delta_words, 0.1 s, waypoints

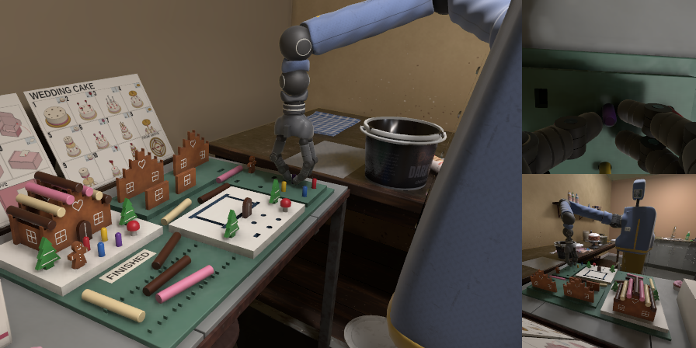R 107 451 1180, 5 100 -1, 88 -5 -48, 12, tips 0 -18 176, 15 17 178, -15 17 178. Camera 503, 1 36 93, 100 -4 0

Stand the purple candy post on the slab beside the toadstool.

R right 1 down 1 tipaway 0 close 11t500507500i500493500m500493500
